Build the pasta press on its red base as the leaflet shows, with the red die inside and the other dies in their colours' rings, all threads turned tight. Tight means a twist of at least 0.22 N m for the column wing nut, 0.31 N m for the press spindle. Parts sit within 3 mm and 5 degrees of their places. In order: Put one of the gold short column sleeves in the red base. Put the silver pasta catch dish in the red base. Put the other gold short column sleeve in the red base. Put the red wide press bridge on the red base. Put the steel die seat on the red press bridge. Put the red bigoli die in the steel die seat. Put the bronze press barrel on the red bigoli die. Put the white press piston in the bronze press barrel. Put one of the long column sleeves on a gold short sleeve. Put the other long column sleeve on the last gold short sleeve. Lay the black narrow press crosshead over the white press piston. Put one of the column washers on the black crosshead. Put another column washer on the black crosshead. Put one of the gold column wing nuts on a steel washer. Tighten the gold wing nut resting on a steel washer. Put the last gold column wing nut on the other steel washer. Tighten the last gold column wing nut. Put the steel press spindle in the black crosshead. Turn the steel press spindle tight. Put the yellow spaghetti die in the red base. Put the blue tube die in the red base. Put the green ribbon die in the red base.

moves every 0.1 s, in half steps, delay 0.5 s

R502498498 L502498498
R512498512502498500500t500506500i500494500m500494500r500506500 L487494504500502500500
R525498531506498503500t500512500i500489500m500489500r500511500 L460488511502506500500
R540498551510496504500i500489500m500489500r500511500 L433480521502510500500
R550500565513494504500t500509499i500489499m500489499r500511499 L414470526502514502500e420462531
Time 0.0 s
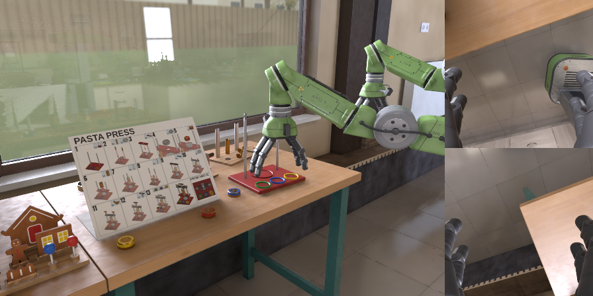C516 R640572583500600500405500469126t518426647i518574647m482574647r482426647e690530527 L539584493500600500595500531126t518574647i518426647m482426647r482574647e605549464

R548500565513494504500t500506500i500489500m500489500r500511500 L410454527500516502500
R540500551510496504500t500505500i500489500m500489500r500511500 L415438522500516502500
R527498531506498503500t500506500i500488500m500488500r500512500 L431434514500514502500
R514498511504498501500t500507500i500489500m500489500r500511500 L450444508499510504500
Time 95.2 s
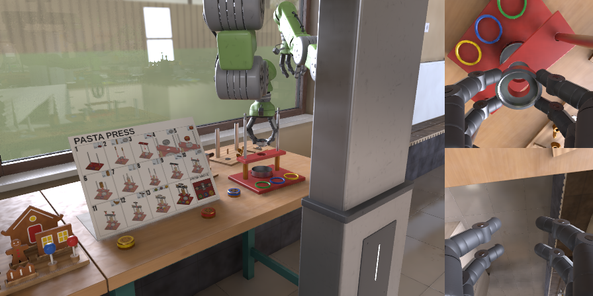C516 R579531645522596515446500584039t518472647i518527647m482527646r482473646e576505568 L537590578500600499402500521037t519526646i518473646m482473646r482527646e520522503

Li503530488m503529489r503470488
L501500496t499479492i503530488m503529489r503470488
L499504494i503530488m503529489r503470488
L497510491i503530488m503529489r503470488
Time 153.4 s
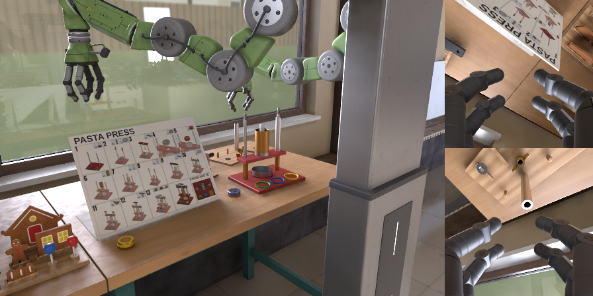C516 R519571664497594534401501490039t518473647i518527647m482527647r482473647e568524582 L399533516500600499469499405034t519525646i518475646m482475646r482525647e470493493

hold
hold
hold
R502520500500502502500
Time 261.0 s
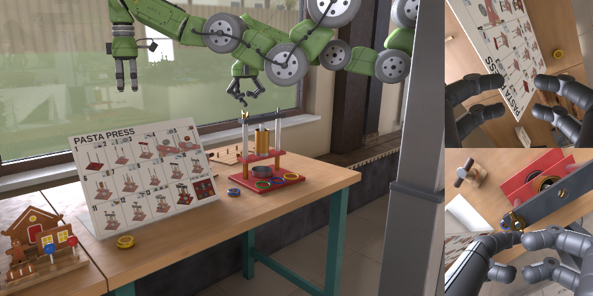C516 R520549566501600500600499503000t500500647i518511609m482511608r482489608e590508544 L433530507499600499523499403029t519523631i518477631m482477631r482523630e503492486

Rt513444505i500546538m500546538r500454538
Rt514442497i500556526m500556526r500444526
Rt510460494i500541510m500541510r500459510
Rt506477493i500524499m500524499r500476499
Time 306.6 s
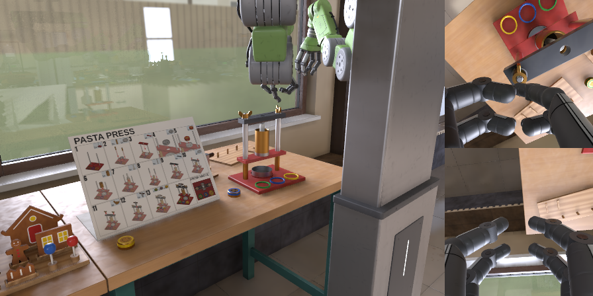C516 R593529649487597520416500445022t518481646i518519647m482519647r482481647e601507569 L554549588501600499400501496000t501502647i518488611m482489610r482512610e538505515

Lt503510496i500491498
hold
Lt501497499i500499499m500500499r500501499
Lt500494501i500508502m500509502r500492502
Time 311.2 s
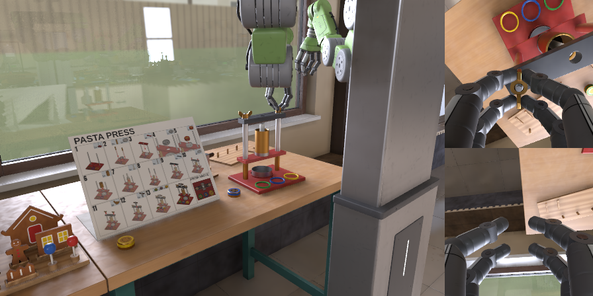C516 R593529649487597520416500445022t518481646i518519647m482519647r482481647e601507569 L553557588500600500401500488002t519509647i518491648m482491648r482509648e538511514

Lt500480489
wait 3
L501494496
hold
hold
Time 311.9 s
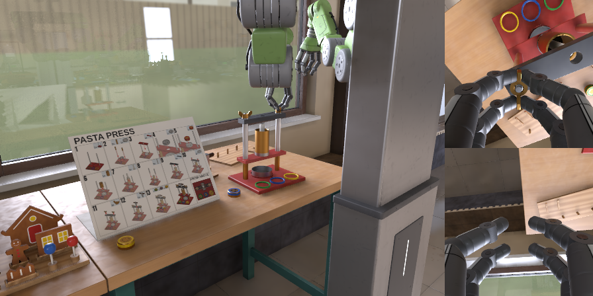C516 R593529649487597520416500445022t518481646i518519647m482519647r482481647e601507569 L553557588500600500401500488000t519507646i518493646m482493646r482507646e538511514

L501494496500526500500
L501494496500554500500
L501494496502570500500
L501494496502572498500
L501494496500572498500
L501494496500572500500
L501494496500572500500
L501494496500570500500
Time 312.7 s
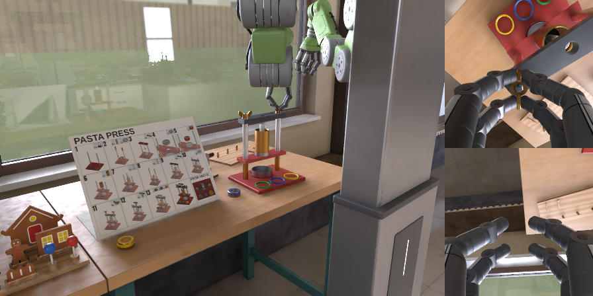C516 R593529649487597520416500445022t518481646i518519647m482519647r482481647e601507569 L553557588500600500402500519000t519507646i518492646m482493646r482508646e538512514

L499494496500572498500
L499494496500568498500
L499494496500544498500i500532480m500526483
L501494496502520500500
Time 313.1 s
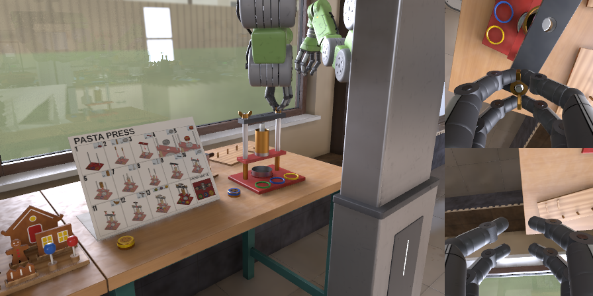C516 R593529649487597520416500445022t518481646i518519647m482519647r482481647e601507569 L553557588501600499423501564000t519507646i518492647m482494646r482509646e538514515

hold
hold
hold
hold
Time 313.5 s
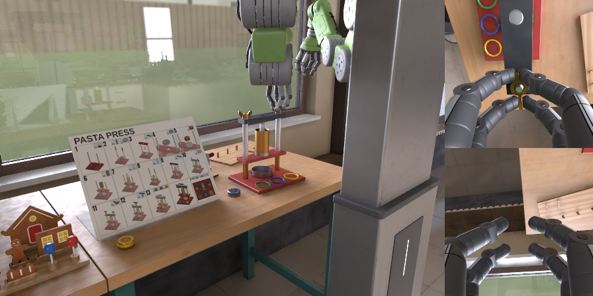C516 R593529649487597520416500445022t518481646i518519647m482519647r482481647e601507569 L553557588502600499456502590000t519505645i518490647m482495645r482510647e538515516

hold
L501492496t499483490i500534479r500466480
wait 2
Lt500491496i500519492m500514493r500482492
Lt501500500i500501500m500501500r500499500
Lt500501500i500499500m500499500r500501500
Lt500501499i500499499m500498499r500501499
Lt500502499i500499499m500498499r500501499
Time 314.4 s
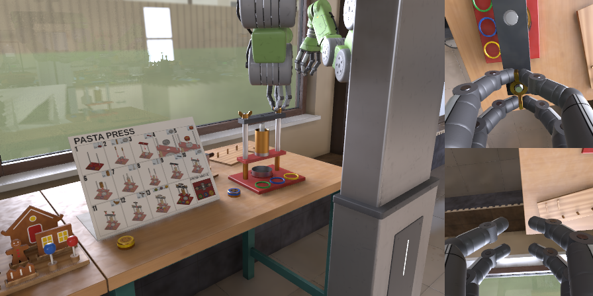C516 R593529649487597520416500445022t518481646i518519647m482519647r482481647e601507569 L553557588501600499457501590000t519505645i518490647m482495645r482510647e538515515

Lt500503499i500499499m500497499r500501499
Lt500509500i500493499m500490500r500507499
Lt500514501i500488499m500485501r500513499
Lt500513502i500490500r500510500
Li500494500m500491501r500505500
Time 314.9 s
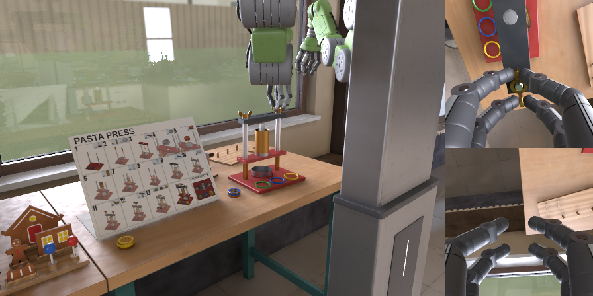C516 R593529649487597520416500445022t518481646i518519647m482519647r482481647e601507569 L554556588501600500458501591004t519507645i518487648m482493646r482513648e538515516

hold
hold
L499486496
L499464496
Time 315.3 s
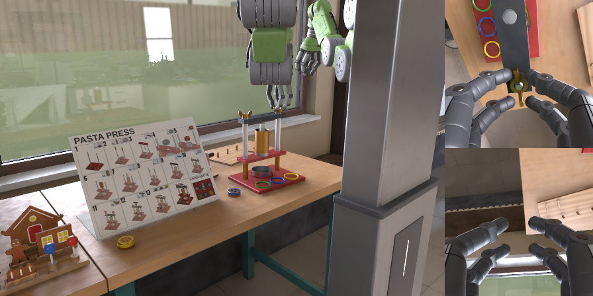C516 R593529649487597520416500445022t518481646i518519647m482519647r482481647e601507569 L554556588501600499458501591022t519518646i518480646m482483646r482521646e538515516

L485450495500498500500
L460452497500494500500
L427462498500488498500
L397470497500484498500
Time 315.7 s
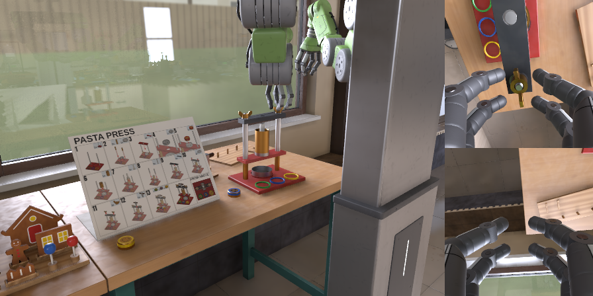C516 R593529649487597520416500445022t518481646i518519647m482519647r482481647e601507569 L554556588501600499458501591031t519523647i518476647m482477646r482524647e538515516

L377488495500482500500
L371512492500482500500
L376540489500480500500
L387562485500480500500
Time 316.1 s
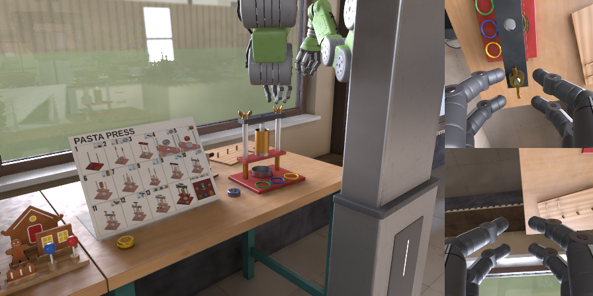C516 R593529649487597520416500445022t518481646i518519647m482519647r482481647e601507569 L549547588501600499455501590031t519523647i518476647m482477646r482524647e534509516

L397576484500480502500
L403586485500482502500
L407592486502482502500
L411598487502480502500
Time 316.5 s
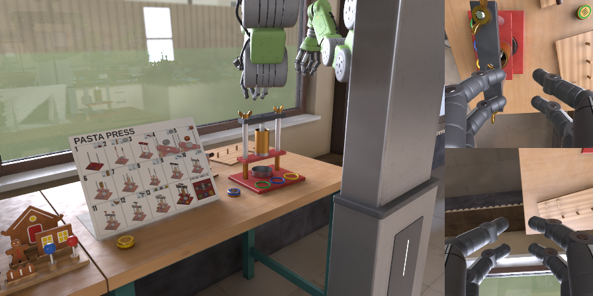C516 R592529649487597520416500445022t518481646i518519647m482519647r482481647e601507569 L524547588503600500445501583031t519523647i518476647m482477646r482524647e522511515

L417598488502480502500
L425594489502482502500
L441580492502486502500
L463564492502490502500
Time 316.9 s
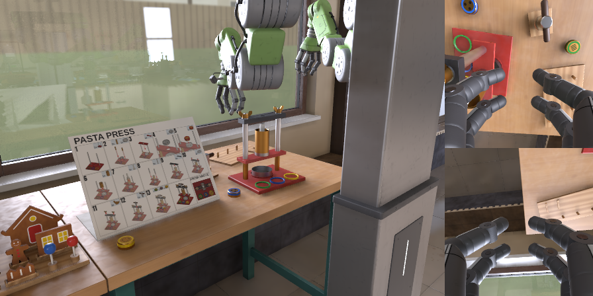C516 R593529649487597520416500445022t518481646i518519647m482519647r482481647e601507569 L503564586502600499434502575031t519523647i518476647m482477646r482524647e513522512

L483538495502494502500
L494516497
hold
L501498496
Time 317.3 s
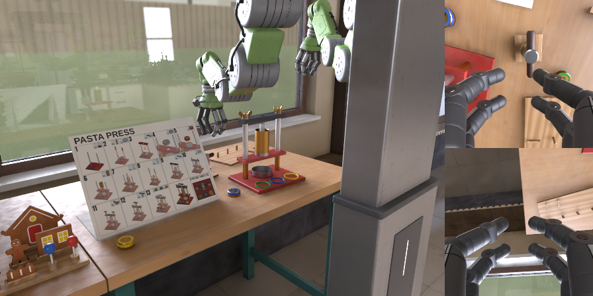C516 R593529649487597520416500445022t518481646i518519647m482519647r482481647e601507569 L486584584502600499424502565031t519523647i518476647m482477646r482524647e506528510

hold
L502508498500498500500
L502524500
L502538502
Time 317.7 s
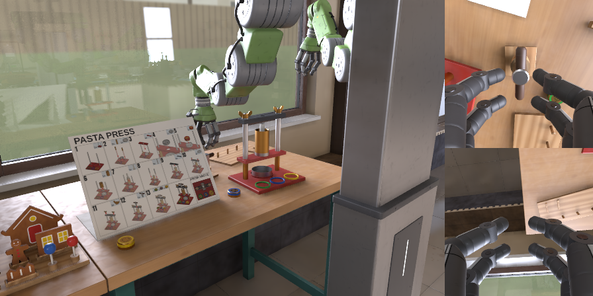C516 R593529649487597520416500445022t518481646i518519647m482519647r482481647e601507569 L482591584501600500422501562031t519523647i518476647m482477646r482524647e505529510

L502548500
L502542498502500502500
L501536496
L501520496
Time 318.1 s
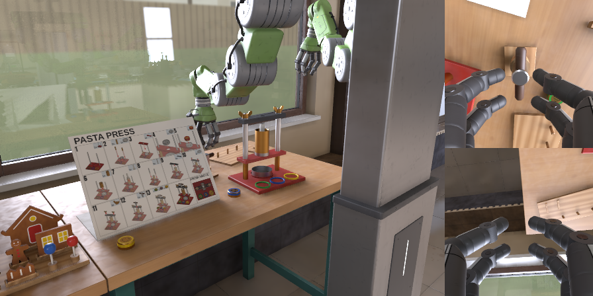C516 R593529649487597520416500445022t518481646i518519647m482519647r482481647e601507569 L482592584501600500421501562031t519523647i518476647m482477646r482524647e505529510

L501508496
hold
hold
hold
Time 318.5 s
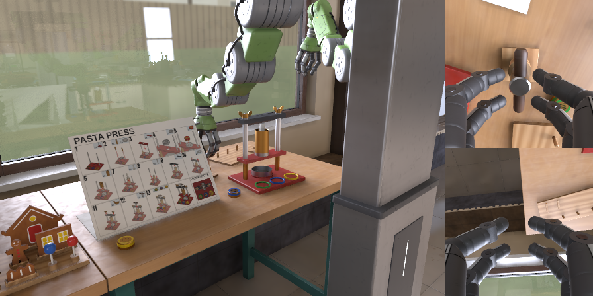C516 R593529649487597520416500445022t518481646i518519647m482519647r482481647e601507569 L483601585500600500421500562031t519523647i518476647m482477646r482524647e505530511

hold
L499500496
L498502498
hold
hold
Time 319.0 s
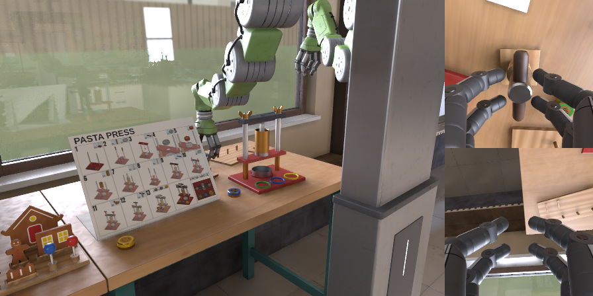C516 R593529649487597520416500445022t518481646i518519647m482519647r482481647e601507569 L483603585500600500421500562031t519523647i518476647m482477646r482524647e505530511

hold
Lt499494500i500505500m500504500r500495500
hold
Lt500494500i500505500m500504500r500495500
L501498496t500494500i500505500m500504500r500495500
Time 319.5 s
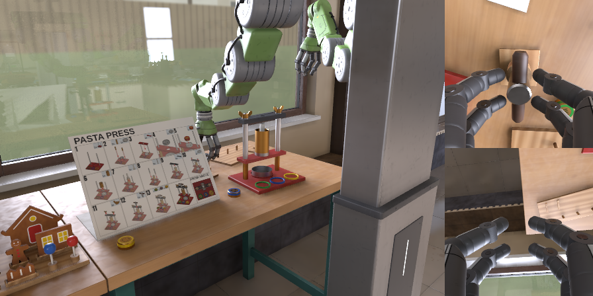C516 R593529649487597520416500445022t518481646i518519647m482519647r482481647e601507569 L482604585500600500421500562031t519523647i518476647m482477646r482524647e505530512

Lt500494500i500505500m500504500r500495500
Lt500494500i500505500m500504500r500495500
Lt500500499i500505500m500504500r500495500
Li500500499m500505500r500495500
Lt500497499i500503499m500501500r500499500
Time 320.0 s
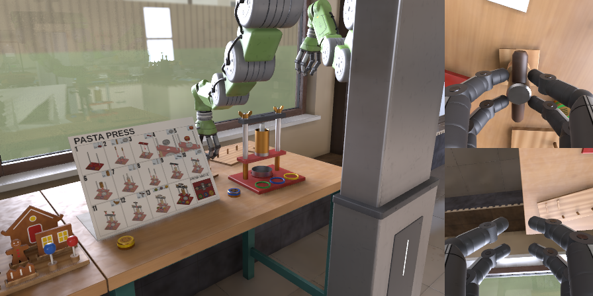C516 R593529649487597520416500445022t518481646i518519647m482519647r482481647e601507569 L483604585500600500421500562019t518516647i518481647m482481646r482518647e505530511

Lt500483494i500518492m500517493r500482492
Lt500472486i500535481m500533481r500466480
Lt500466479i500545470m500543470r500457469
Li500545469r500459470
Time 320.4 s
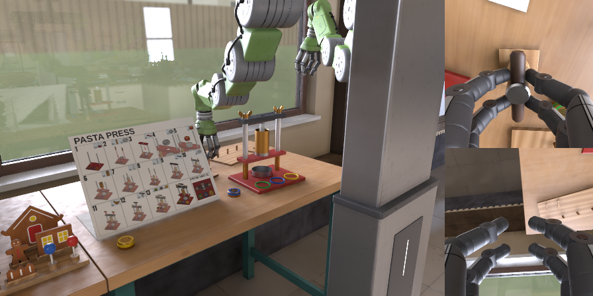C516 R593529649487597520416500445022t518481646i518519647m482519647r482481647e601507569 L483604585500600500421500562014t518515647i518484647m482484647r482514647e505530511

Lt500469480r500460471
hold
hold
hold
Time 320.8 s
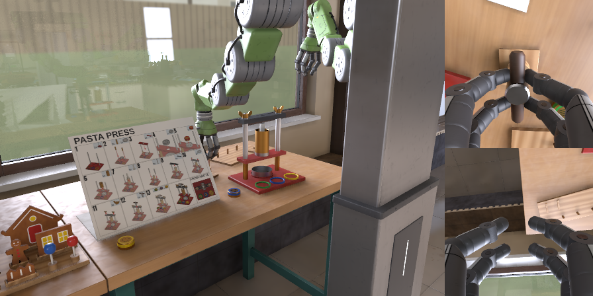C516 R593529649487597520416500445022t518481646i518519647m482519647r482481647e601507569 L482604585500600500421500562010t518510646i518485646m482486646r482511646e505530511

hold
L501494496
L501492496
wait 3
L499476496
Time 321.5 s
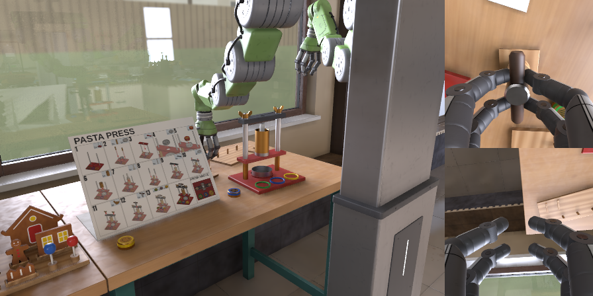C516 R593529649487597520416500445022t518481646i518519647m482519647r482481647e601507569 L483604585500600500421500562009t518510646i518485646m482486646r482511645e505530511

L499456496
L500446498500496500500
L504446499500490500500
L511444506500472500500
L518444513500454500500
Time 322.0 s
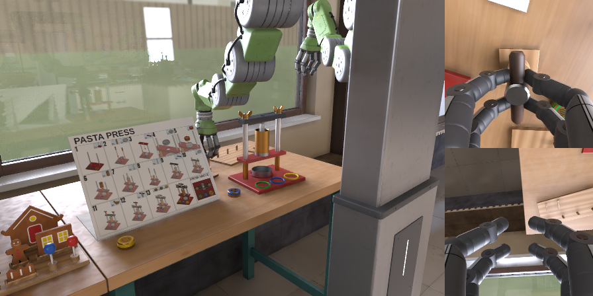C516 R593529649487597520416500445022t518481646i518519647m482519647r482481647e601507569 L483604585500600500421500562009t518510646i518485646m482486646r482511645e505530511

L525444520500440500500
L533442522500434500500
L537438521500432500500
L540440517500432500500
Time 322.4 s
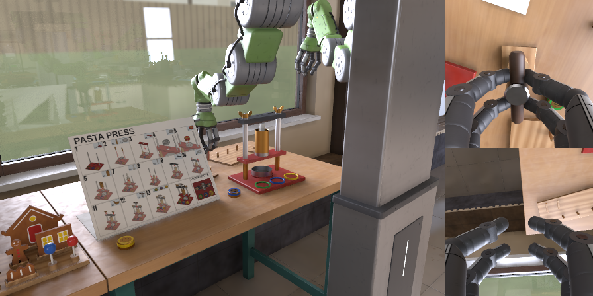C516 R593529649487597520416500445022t518481646i518519647m482519647r482481647e601507569 L483593585500600500418500558009t518510646i518485646m482486646r482511645e506528511

L538440513500434500500
L539438509500434500500
L541438509500432500500
L541438509500432500500
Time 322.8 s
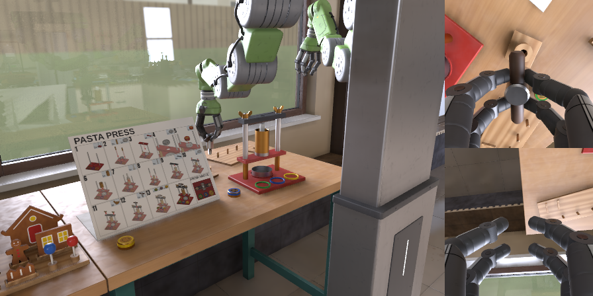C516 R593529649487597520416500445022t518481646i518519647m482519647r482481647e601507569 L489582590499600500402499519009t518510646i518485646m482486646r482511645e508522515

L541440507500432500500e518462515
L542440505500432500500
L544440502500434500500
L543440497500434500500
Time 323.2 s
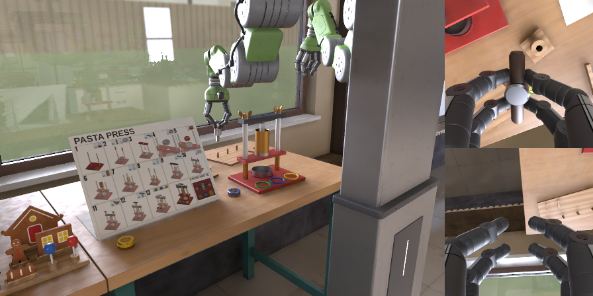C516 R593529649487597520416500445022t518481646i518519647m482519647r482481647e601507569 L497570593499600500404499472009t518510646i518485646m482486646r482511645e512514518

L546444492500432500500
L549446488500432502500
L552450482500432502500e525468494
Re499502504 L553456475500432500500e524478488
